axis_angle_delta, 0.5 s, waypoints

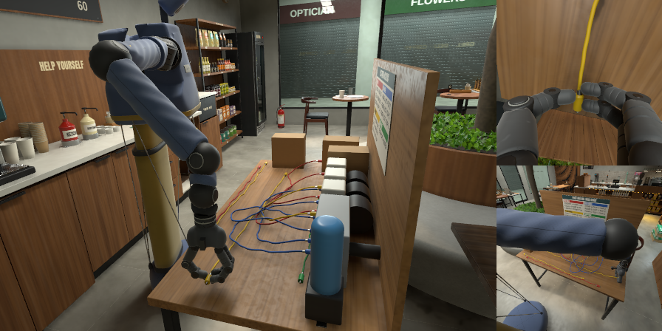R 373 -1029 36, -2 -6 -100, 100 -8 -1, 7, tips 0 -17 158, 15 11 159, -15 14 160. Base. Camera 543 -1743 637, -5 94 -34, 100 4 -5

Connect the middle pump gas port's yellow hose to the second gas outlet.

position: 0.4 0.4 3.7; rotation: -0.03 0.00 1.00 2.0; gripper: 0.0; thumb: 0.0 1.0 -0.5; index: 0.0 -0.7 -0.4; middle: 0.0 -0.8 -0.4
base: 0.0 0.0 0.0
